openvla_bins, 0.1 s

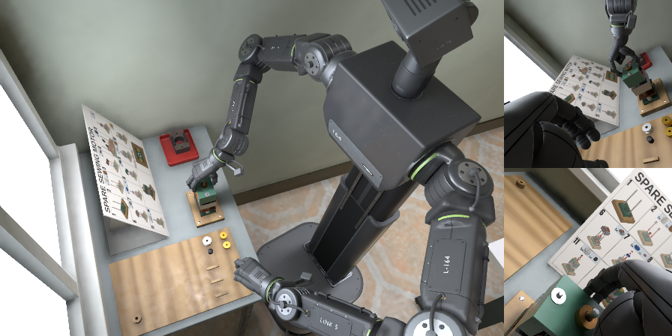R -154 56 1239, -8 55 83, -93 26 -26, 51, tips 13 8 105, 20 71 105, 5 71 105, -9 36 47, -18 35 42. L -13 268 980, -28 35 89, 66 74 -8, 19, tips 13 -23 105, 20 -55 106, 6 -55 105, -8 -34 55, -18 -33 50. Base. Camera 1220, 8 -55 -83

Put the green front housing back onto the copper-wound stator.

127 129 130 128 128 128 114 128 128 128 128 128 128 128 128 128 128 128 128 128 128 128 128 128 128 128 128 128 63 128 128 128 128 128 128 128 128 128 128 128 128 128 128 128 128 128 128
